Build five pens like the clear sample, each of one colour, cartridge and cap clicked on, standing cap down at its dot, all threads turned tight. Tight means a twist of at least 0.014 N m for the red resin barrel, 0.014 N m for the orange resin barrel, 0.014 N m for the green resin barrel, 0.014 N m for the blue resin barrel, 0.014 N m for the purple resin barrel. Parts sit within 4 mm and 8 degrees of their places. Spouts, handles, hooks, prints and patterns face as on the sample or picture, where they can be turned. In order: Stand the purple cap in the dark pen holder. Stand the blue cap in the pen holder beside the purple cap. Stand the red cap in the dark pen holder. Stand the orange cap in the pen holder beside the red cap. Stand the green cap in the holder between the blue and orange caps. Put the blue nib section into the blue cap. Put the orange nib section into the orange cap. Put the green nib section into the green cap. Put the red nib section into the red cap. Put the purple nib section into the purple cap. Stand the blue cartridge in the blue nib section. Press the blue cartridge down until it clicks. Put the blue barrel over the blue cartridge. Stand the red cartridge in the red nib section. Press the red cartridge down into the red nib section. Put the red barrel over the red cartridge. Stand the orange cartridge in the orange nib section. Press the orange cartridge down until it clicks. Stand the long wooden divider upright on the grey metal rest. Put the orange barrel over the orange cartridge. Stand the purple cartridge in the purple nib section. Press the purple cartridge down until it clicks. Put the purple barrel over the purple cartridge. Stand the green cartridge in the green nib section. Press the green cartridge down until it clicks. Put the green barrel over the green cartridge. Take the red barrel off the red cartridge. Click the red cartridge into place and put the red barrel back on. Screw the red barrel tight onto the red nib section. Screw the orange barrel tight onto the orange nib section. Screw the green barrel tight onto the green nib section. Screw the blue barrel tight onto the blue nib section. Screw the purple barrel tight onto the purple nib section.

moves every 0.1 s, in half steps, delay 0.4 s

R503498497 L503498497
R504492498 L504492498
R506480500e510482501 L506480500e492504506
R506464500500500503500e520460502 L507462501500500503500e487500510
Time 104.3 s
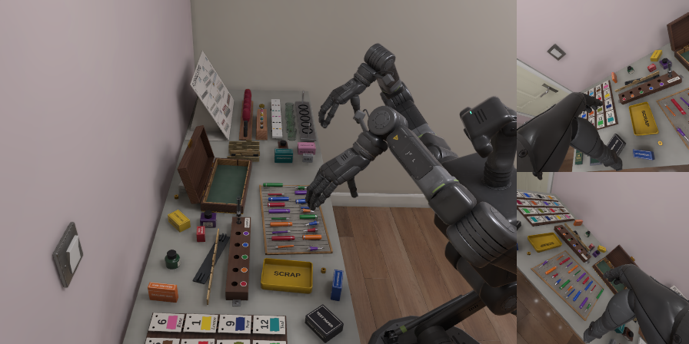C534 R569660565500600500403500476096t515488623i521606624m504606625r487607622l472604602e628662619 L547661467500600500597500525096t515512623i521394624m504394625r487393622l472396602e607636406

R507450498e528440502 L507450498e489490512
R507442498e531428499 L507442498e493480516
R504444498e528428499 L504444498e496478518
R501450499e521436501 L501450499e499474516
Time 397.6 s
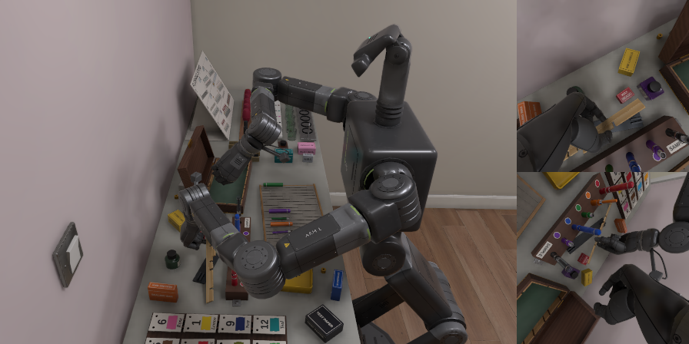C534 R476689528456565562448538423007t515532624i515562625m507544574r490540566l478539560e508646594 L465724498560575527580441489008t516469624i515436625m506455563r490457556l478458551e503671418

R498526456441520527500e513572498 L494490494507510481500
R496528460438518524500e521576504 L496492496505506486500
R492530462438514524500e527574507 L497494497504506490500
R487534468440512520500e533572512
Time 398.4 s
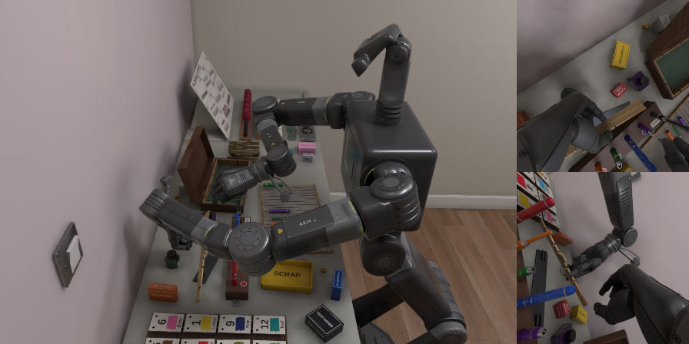C534 R473701509443580519425460447007t515532624i515562625m507544574r490540566l478539560e513672592 L462719495582552523556422473008t516469624i515436625m506455563r490457556l478458551e500669431

R496504499496500502500
R500498500
hold
hold
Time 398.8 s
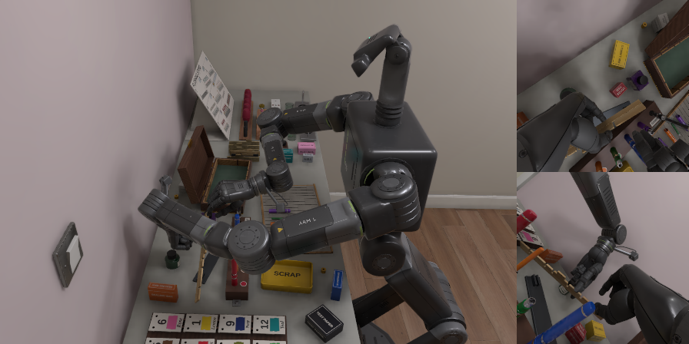C534 R469708506438579502427444462007t515532624i515562625m507544574r490540566l478539560e517679594 L462719496583552523556422473008t516469624i515436625m506455563r490457556l478458551e499669431

hold
R503498500
hold
hold
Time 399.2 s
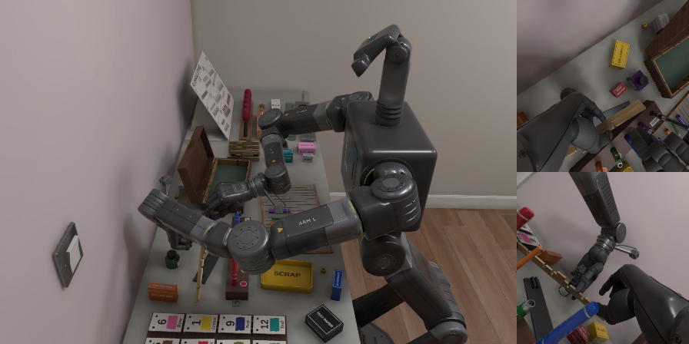C534 R469708505438579501427443462007t515532624i515562625m507544574r490540566l478539560e517679594 L462719496583552523556422473008t516469624i515436625m506455563r490457556l478458551e499669431

R499504504493508496500
R495510509484518490500
R489520512480526486500
R483524512478528485500
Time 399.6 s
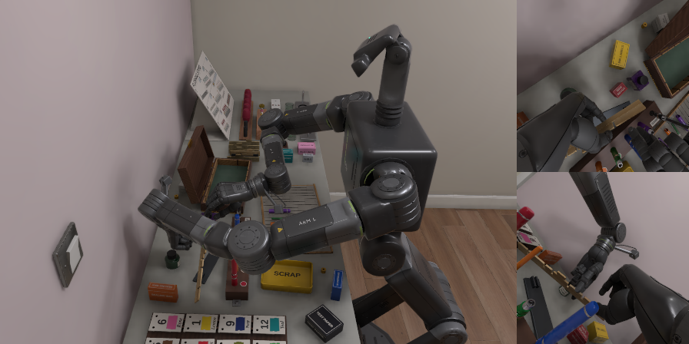C534 R469708506438579501427443462007t515532624i515562625m507544574r490540566l478539560e517679594 L462720496583552523556422473008t516469624i515436625m506455563r490457556l478458551e499669431

R483524509483520489500e504514490
R487518507491512495500
R493508504
L503498500
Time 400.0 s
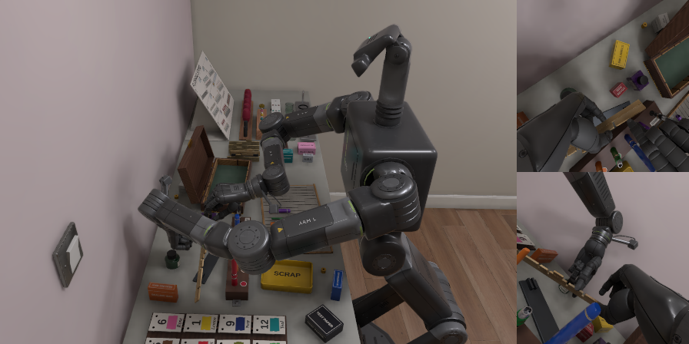C534 R467712508445583500418446480007t515532624i515562625m507544574r490540566l478539560e519684592 L462720496583552523556422473008t516469624i515436625m506455563r490457556l478458551e499669431

hold
hold
Rt500504500i500496500
hold
